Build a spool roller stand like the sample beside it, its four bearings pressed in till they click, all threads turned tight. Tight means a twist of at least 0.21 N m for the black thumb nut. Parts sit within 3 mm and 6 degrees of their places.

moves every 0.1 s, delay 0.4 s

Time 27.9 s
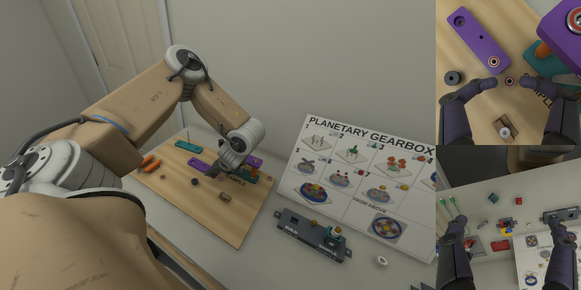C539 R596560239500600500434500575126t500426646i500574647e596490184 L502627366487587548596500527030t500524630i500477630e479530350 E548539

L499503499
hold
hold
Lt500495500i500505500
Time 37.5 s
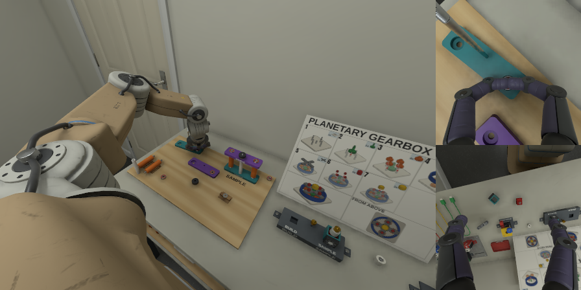C538 R596561240500600500434500575126t500426646i500574647e597490187 L475633411489586549598500522000t500506627i500495627e442543357 E548539

L519473488476499495500t500517502i500481502
L525476486472499494500t500512502
L525482486473500494500i500492501
L520490488480500495500t500501500
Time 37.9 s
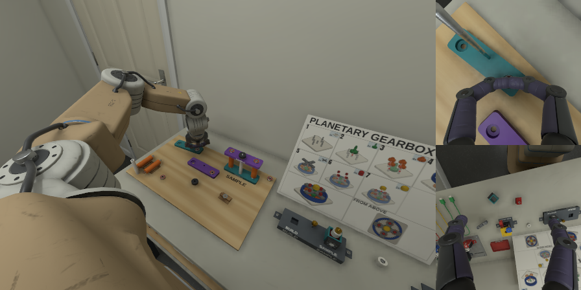C539 R596560239500600500434500575126t500426646i500574647e597490184 L475628409490588547598499522000t500507628i500496629e440540355 E548539

L514498490488500497500
L507500493494500498500
hold
hold
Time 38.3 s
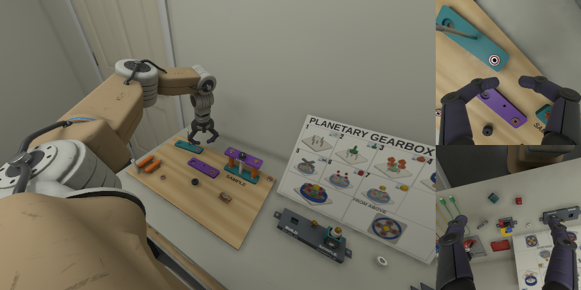C539 R596560239500600500434500575126t500426646i500574647e597490184 L485619403497599512598500522028t500523630i500478631e453536356 E548539

hold
B500500499
B498501489
L500498498 B495502472
